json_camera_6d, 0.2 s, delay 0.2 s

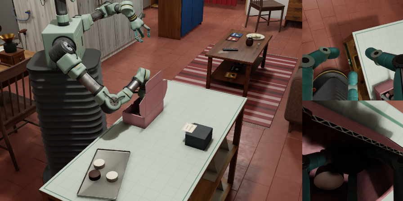R -23 36 2068, 10 77 63, 54 -57 61, 56, tips 0 -37 146, 31 17 147, -31 18 147. L -47 -432 2264, 46 69 57, 88 -25 -41, 50, tips 0 33 147, 29 -17 147, -29 -16 147. Base. Camera 1097, -1 -86 -50
{"right": {"position": [-0.023, 0.036, 2.068], "rotation": [-0.834, -0.281, 0.475, 0.543, -0.575, 0.612], "gripper": 0.056, "thumb": [0.000, -0.037, 0.146], "index": [0.031, 0.017, 0.147], "middle": [-0.031, 0.018, 0.147]}, "left": {"position": [-0.047, -0.432, 2.264], "rotation": [0.140, -0.684, 0.716, 0.879, -0.247, -0.408], "gripper": 0.050, "thumb": [0.000, 0.033, 0.147], "index": [0.029, -0.017, 0.147], "middle": [-0.029, -0.016, 0.147]}, "base": [0.000, 0.000, 0.000]}

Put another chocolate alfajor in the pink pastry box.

{"right": {"position": [-0.024, 0.021, 2.059], "rotation": [-0.834, -0.282, 0.475, 0.543, -0.574, 0.613], "gripper": 0.061, "thumb": [0.000, -0.038, 0.146], "index": [0.035, 0.020, 0.147], "middle": [-0.033, 0.019, 0.147]}, "left": {"position": [-0.047, -0.432, 2.264], "rotation": [0.140, -0.685, 0.715, 0.879, -0.247, -0.408], "gripper": 0.050, "thumb": [0.000, 0.033, 0.147], "index": [0.029, -0.017, 0.147], "middle": [-0.029, -0.016, 0.147]}, "base": [0.000, 0.000, 0.000]}
